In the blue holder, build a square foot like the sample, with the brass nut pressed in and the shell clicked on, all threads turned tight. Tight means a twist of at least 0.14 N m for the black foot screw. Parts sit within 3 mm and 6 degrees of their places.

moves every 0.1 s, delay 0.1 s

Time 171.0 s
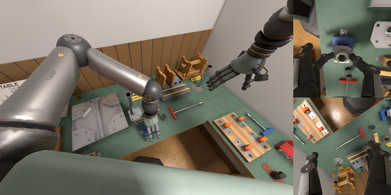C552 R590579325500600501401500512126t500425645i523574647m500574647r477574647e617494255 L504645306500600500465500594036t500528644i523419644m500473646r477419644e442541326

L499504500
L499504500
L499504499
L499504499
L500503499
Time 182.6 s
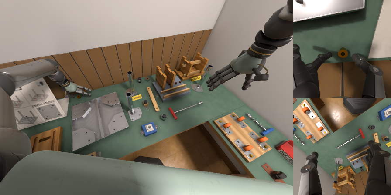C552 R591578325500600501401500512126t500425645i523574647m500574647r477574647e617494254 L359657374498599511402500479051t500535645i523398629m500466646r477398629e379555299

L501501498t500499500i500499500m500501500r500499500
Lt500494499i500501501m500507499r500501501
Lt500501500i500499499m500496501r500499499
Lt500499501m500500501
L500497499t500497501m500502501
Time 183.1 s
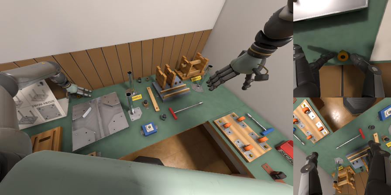C552 R591578325500600501401500512126t500425645i523574647m500574647r477574647e617494254 L359660374498599512402500479040t500530644i523400632m500473646r477400632e379556299

L500495499
Lt500495500m500505500
Lt500495500m500505500
Lt500494500m500505500
Lt500495500m500505500
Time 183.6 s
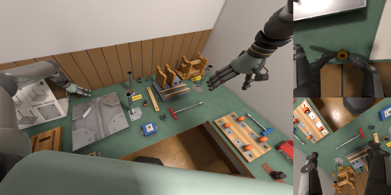C552 R591578325500600501401500512126t500425645i523574647m500574647r477574647e617494254 L359659374498599512402500479033t500527645i523400632m500476646r477400632e379556299

Lt500495500m500505500
Lt500495500m500505500
Lt500495500m500505500
Lt500497499m500504499
Lt500495498i500499499m500509497r500499499
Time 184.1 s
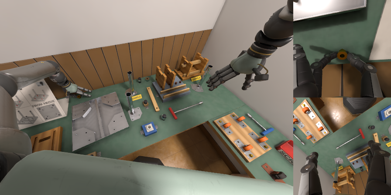C552 R591578325500600501401500512126t500425645i523574647m500574647r477574647e617494254 L359659374498599512402500479023t500521646i523400632m500481647r477400632e379556299

Lt500492496i500503503m500514494r500503503
L500497498t500492497i500506505m500513495r500506505
L500495498t500490497i500507505m500514495r500507505
L501492499i500507505r500507505
L501490499
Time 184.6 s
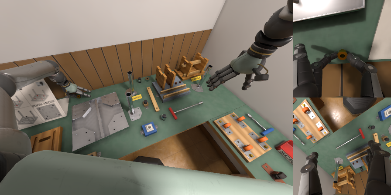C552 R591578325500600501401500512126t500425645i523574647m500574647r477574647e617494254 L359658374498599512402500479021t500521645i523405636m500482646r477405636e379555299

L501486499t500491497i500506504r500506504
L501485499
L501489499
hold
hold
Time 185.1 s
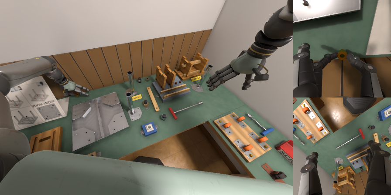C552 R591578325500600501401500512126t500425645i523574647m500574647r477574647e617494254 L359652374498599512402500479021t500520645i523413641m500482646r477413641e378553298

hold
L502484498
L506470496
L519463489500501500500
L533465481500502500500
L546475476500503500500
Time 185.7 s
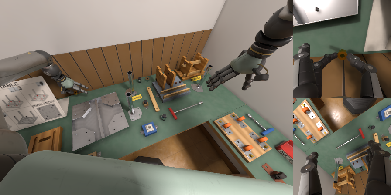C552 R591578325500600501401500512126t500425645i523574647m500574647r477574647e617494254 L362643372498599512402500480021t500520645i523414642m500482646r477414642e374548293

L553488472500503500500
L555495471500503500500
L555496470499504499500
L555495469499504499500
L555496467499505499500e499497498
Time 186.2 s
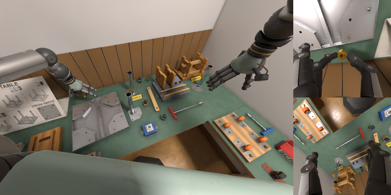C552 R591578325500600501401500512126t500425645i523574647m500574647r477574647e617494255 L389636358498599513401500486021t500520645i523414642m500482646r477414642e367546283

L552496465500506499500e500495499
L551496462500507499500e501498501
L549497459499508499500e501500503
L547498459499508499500e504498507
L548499461499507500500
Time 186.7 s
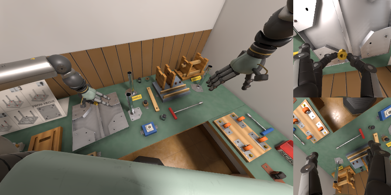C552 R591579325500600501401500512126t500425645i523574647m500574647r477574647e617494255 L417634339499599513400500498021t500520645i523414642m500482646r477414642e366546282

L550500464499505500500
L554501468e526490536
L556502473500499499500e536482543
L558502478500495499500e549483549
L559503482499492500500e560487551
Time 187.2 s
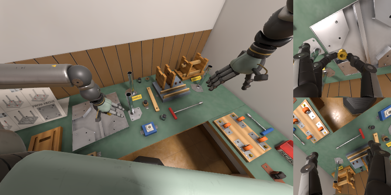C552 R591579325500600501401500512126t500425645i523574647m500574647r477574647e617494255 L444635321500599513400500505021t500520645i523414642m500482646r477414642e378540297

L559503484499491500500e569483546
L558503485500491499500e572486537
L559503485500491499500e574494530
L559503484500492499500e573499523
L555503485500492500500e572491514
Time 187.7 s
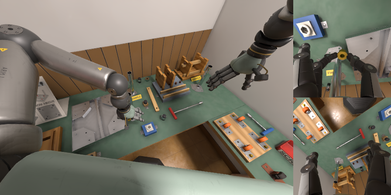C552 R590579325500600501401500512126t500425645i523574647m500574647r477574647e617494254 L473637314498599512400499491021t500520645i523414642m500482646r477414642e415533320

L549502488500493500500e564491506
L542502490500494499500
L534504490500495499500
L520510494500496499500
L510515497
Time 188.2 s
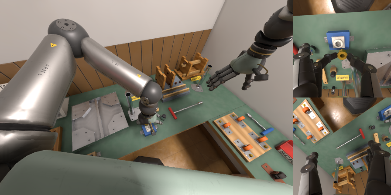C552 R590579325500600501401500512126t500425645i523574647m500574647r477574647e616494255 L501639307496599512403499476021t500520645i523414642m500482646r477414642e446532324

L503511499
hold
hold
hold
L499500499501500500500
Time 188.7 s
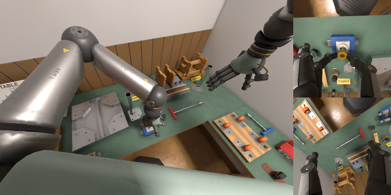C552 R590579325500600501401500512126t500425645i523574647m500574647r477574647e617494255 L505643306497599511403500475021t500520645i523414642m500482646r477414642e450536324

hold
L498502499500501500500
L498504499
L498505499500501500500
L498504499
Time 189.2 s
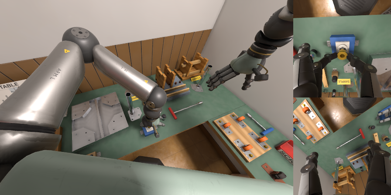C552 R590579325500600501401500512126t500425645i523574647m500574647r477574647e617494255 L504644306497599512403500475021t500520645i523414642m500482646r477414642e450537325

L499504498
L499503498500498500500
L498502499500496500500
hold
L498500501500500500500
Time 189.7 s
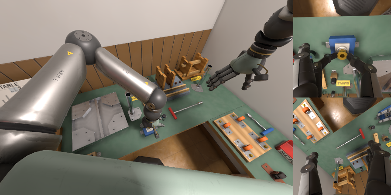C552 R590579325500600501401500512126t500425645i523574647m500574647r477574647e617494255 L504647306496599512404500473021t500520645i523414642m500482646r477414642e450539325

L499500501500503500500
L500500500500506500500
L501500499501508499500
L500500499501504499500
L498500498500499500500
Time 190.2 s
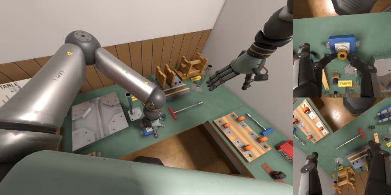C552 R590579325500600501401500512126t500425645i523574647m500574647r477574647e617494255 L504647306497599512402500480021t500520645i523414642m500482646r477414642e450539325

L498501499500497500500
L499500500500497500500e500498500
L499500500500498500500
hold
hold
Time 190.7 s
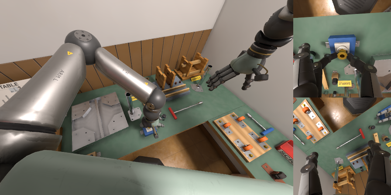C552 R590579325500600501401500512126t500425645i523574647m500574647r477574647e617494255 L504647306497599512403500477021t500520645i523414642m500482646r477414642e450538325

L499499499
hold
hold
L498499499
hold
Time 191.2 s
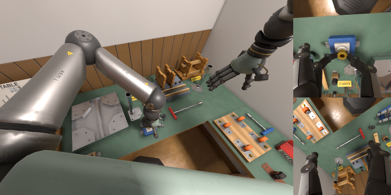C552 R590578325500600501401500512126t500425645i523574647m500574647r477574647e617494255 L504647306497599512403500477021t500520645i523414642m500482646r477414642e450538325

hold
L498500499500498500500
L498501500500497500500
L498501500500501500500
L499501499500505500500
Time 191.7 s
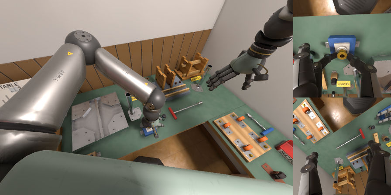C552 R590578325500600501401500512126t500425645i523574647m500574647r477574647e617494255 L504648307497599512403500475021t500520645i523414642m500482646r477414642e450539325

L499501498500503500500
L498501498500499500500
hold
hold
L499500499t500494498i500501500m500511496r500501500
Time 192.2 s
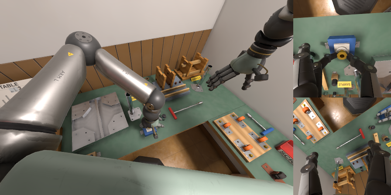C552 R590579325500600501401500512126t500425645i523574647m500574647r477574647e616494255 L504648306497599512403500477021t500520645i523414642m500482647r477414642e450539325

Lt500498500m500504499
Lt500501500i500499500m500499500r500499500
L499498499
L499497499t500501500
L500495499t500501500m500500499
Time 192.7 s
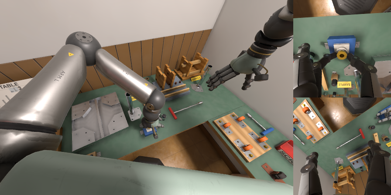C552 R590578325500600501401500512126t500425645i523574647m500574647r477574647e617494255 L504648306497599512403500477024t500521645i523413641m500479647r477413641e450539325

L500494499t500503500m500498500
L500494498t500506500i500495497m500494500r500495497
Lt500505500i500490493m500495500r500490493
Li500492494r500492494
hold
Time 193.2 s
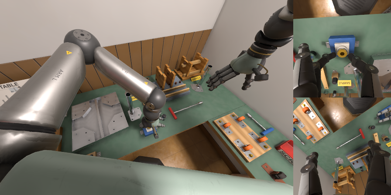C552 R590578325500600501401500512126t500425645i523574647m500574647r477574647e617494255 L504646306497599512403500477032t500525645i523410639m500475647r477410639e450538325

Li500495496r500495496
Lt500498500i500492493m500502500r500492493
L499500499t500494500m500505500
Lt500491500m500509500
L499500500t500489500m500511500
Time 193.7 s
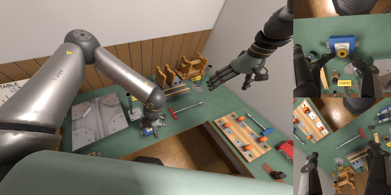C552 R590578325500600501401500512126t500425645i523574647m500574647r477574647e617494255 L504646306497599512403500477032t500525645i523400631m500476646r477400631e450538325

L499500500t500497499i500499500m500504499r500499500
L499500499t500493498i500504504m500509497r500504504
Lt500498499i500500501m500502499r500500501
L499501499t500495499i500501501m500507499r500501501
L499502499t500495499i500503502m500508498r500503502
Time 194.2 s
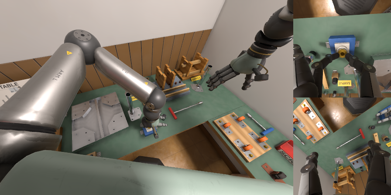C552 R590578325500600501401500512126t500425645i523574647m500574647r477574647e617494255 L504647306497599512403500477013t500516644i523400631m500486645r477400631e450538325

L499504499t500494498i500506505m500509497r500506505
L498507499i500507506m500509497r500507506
L497510499t500495498i500506505m500509496r500506505
L497513499i500506505r500506505
L497514499i500505503m500510497r500505503
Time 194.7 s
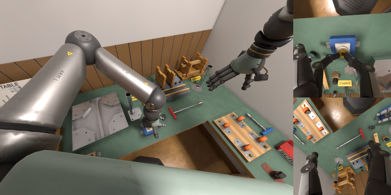C552 R590579325500600501401500512126t500425645i523574647m500574647r477574647e617494255 L504647307497599512403500477009t500514643i523405636m500487645r477406636e450539325

L498516499
Li500503502r500503502
Li500506503r500506503
L497511499
L497506499
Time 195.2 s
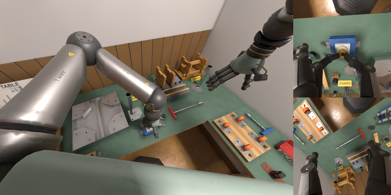C552 R590579326500600501401500512126t500425645i523574647m500574647r477574647e617494256 L505648307497599513403500477009t500514642i523412640m500487644r477412640e451539326

L497503499i500505502r500504502
L497500499i500505502r500505502
L497500499
Li500503502r500504502
Li500502501
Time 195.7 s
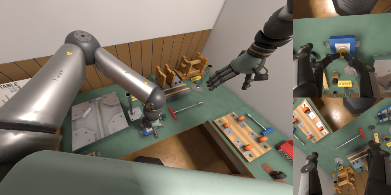C552 R590578325500600501401500512126t500425645i523574647m500574647r477574647e616494255 L504647306497599512403500477009t500514643i523421644m500487645r477421644e450539325

hold
hold
L498500499t500500499i500493497m500504498r500494497
Lt500508501i500483491m500495500r500486492
Lt500513501i500485491m500488501r500477485
Lt500513502i500487491m500487502r500481487
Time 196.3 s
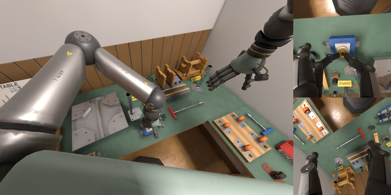C552 R590578325500600501401500512126t500425645i523574647m500574647r477574647e616494255 L504647306497599512403500477012t500516643i523412640m500486645r477414641e450539325

L499502499t500510501i500490492r500487490e501499500
L499504499t500505501i500490492
L500505499
L500504499
L499502500
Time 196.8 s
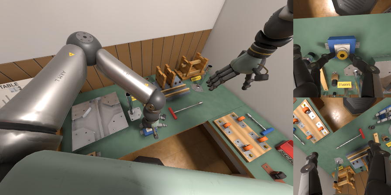C552 R590578325500600501401500512126t500425645i523574647m500574647r477574647e617494255 L504649306497599512403500477035t500527645i523399630m500474647r477398629e451539325

hold
L499500499
hold
Lt500498500m500502500
Lt500495500m500506500
L499500500
Lt500495500m500506500
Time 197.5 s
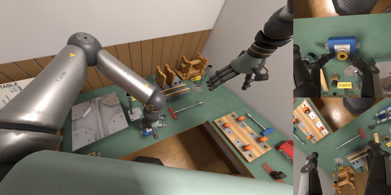C552 R590578325500600501401500512126t500425645i523574647m500574647r477574647e617494255 L504649306497599512403500477032t500526645i523398629m500476647r477398629e451540325

L499500499t500495500m500506500
Lt500495500m500506500
Lt500498499m500504498
L499499499t500493497i500503503m500512495r500503503
Lt500487495i500506505m500520491r500506505
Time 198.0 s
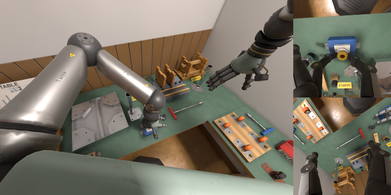C552 R590578325500600501401500512126t500425645i523574647m500574647r477574647e617494255 L504649306497599512403500477023t500522645i523398629m500481647r477398629e451540325

L499497499t500485494m500522490r500506505
L499496499i500506505m500522491r500506505
L499496499i500506505r500506505
L499496499i500507505r500507505
Li500507505r500507505
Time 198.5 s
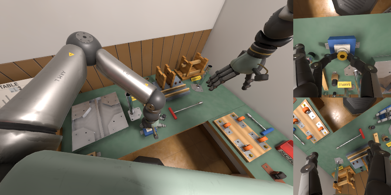C552 R590578325500600501401500512126t500425645i523574647m500574647r477574647e617494255 L504648306497599512403500477020t500520644i523406636m500483646r477406636e451539325

Li500506504r500507504
Li500507504r500507504
hold
Lr500506503
L499501499i500504502r500506503
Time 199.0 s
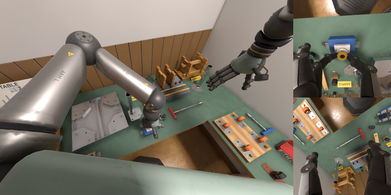C552 R590578325500600501401500512126t500425645i523574647m500574647r477574647e617494255 L504648306497599512403500477020t500520644i523416642m500483646r477415642e450539325

L499503499
L499504499i500504502r500504502
L499503500
L499502500
hold
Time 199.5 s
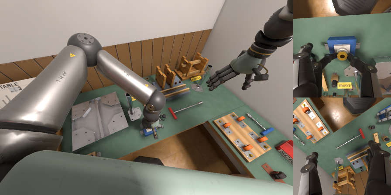C552 R590578325500600501401500512126t500425645i523574647m500574647r477574647e617494255 L504650306497599512403500477020t500520644i523420644m500483646r477421645e451540325

hold
Lt500493498m500511496
L499501499t500501500m500501500
L499500499m500499500
L499498499
L499490499t500501500m500499500
L499481499
L499473499t500505500i500498499m500495500r500498499
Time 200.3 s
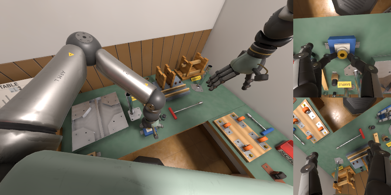C552 R590579325500600501401500512126t500425645i523574647m500574647r477574647e617494254 L504647306497599512403500477024t500522644i523420644m500480646r477422645e450539325

L499470499t500509500i500488493m500491500r500487493e494476496
L499471499t500512500i500486492m500488500r500484491
L500476499t500513500i500487491m500487500r500485491
L499486499i500488491m500490500r500488492
Li500491492r500491493
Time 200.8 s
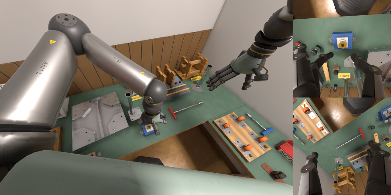C552 R590579325500600501401500512126t500425645i523574647m500574647r477574647e617494255 L504633306497599512403500477048t500534645i523407637m500468646r477406636e447529323

L499499500i500492494
Lr500496496
B500499499
L499500499r500498498 B505494492
B513483480
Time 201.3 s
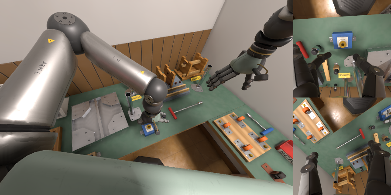C552 R590578325500600501401500512126t500425645i523574647m500574647r477574647e617494255 L504633306497599512403500477057t500538645i523397629m500464646r477401632e447528323

Lr500497498 B521470466
Lr500496496 B527460455
Lr500497497 B532453447
B533452445
B531455448
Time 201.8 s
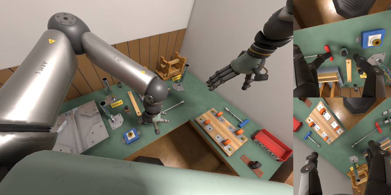C553 R591579325500600500401500512126t500425645i523574647m500574647r477574647e613494255 L504633306497599512403500477057t500538645i523397629m500464646r477398629e442528320

B527461454
B521470464
B513481478
hold
hold
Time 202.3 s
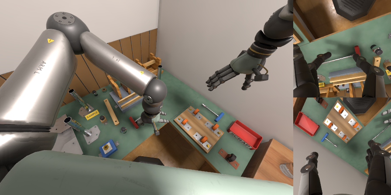C553 R589579325499600501401499512126t500425645i523574647m500574647r477574647e614494254 L503633305497599512403499477057t500538645i523397629m500464646r477397629e444528322

hold
hold
hold
hold
hold
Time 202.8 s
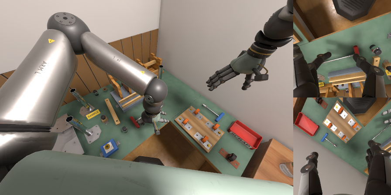C552 R591579325500600501401500512126t500425645i523574647m500574647r477574647e617494255 L504633306497599512403500477057t500538645i523397629m500464646r477397629e447528323

hold
hold
hold
Lt500501500i500501501m500499500r500507506
Li500508507r500508506
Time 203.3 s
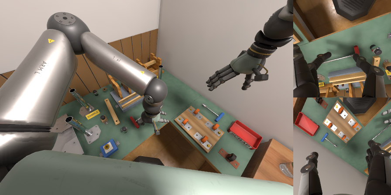C552 R590578325500600501401500512126t500425645i523574647m500574647r477574647e617494255 L504633306497599512403500477057t500538645i523397629m500464646r477397629e447528323

Lr500508506
Li500508506r500508506
Li500508506r500508506
Li500508506r500509505
Li500509506r500509505
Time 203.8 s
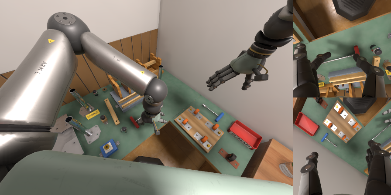C552 R590579325500600501401500512126t500425645i523574647m500574647r477574647e617494255 L504633306497599512403500477058t500539645i523408638m500463646r477409638e447528323

Li500509505r500509505
Li500504502r500509505
Li500499499r500509504
Li500496498r500509504
Li500496498r500509504
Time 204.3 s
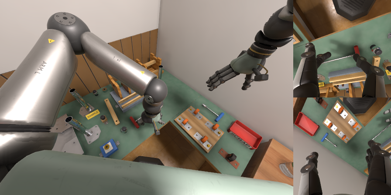C552 R590579325500600501401500512126t500425645i523574647m500574647r477574647e617494255 L504633306497599512403500477058t500539645i523420646m500463646r477423645e447528323

L497500500r500509503
L486501507
L473501515500501500500r500505501
L460502523500502500500t500501500r500504501
L450503528500503500500t500499500r500504501
